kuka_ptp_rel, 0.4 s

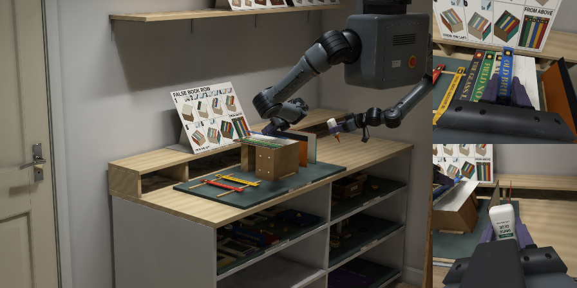R joints 22 60 -92 117 52 -25 32, 422 -210 208, 89 26 -37, 33 -93 16, 43. L joints 44 24 -88 94 29 -78 -116, 567 76 210, 76 18 -62, 17 -98 -7, 30. Torso joints 699. Base. Camera -1673 2153 911, 76 -60 -24, -62 -78 0

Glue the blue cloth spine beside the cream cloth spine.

R: GRIP(39.8)
L: PTP_REL {A1 -0.36, A2 -1.95, A3 -1.02, A4 -3.22, A5 0.01, A6 1.33, A7 1.18}
L: GRIP(26.7)
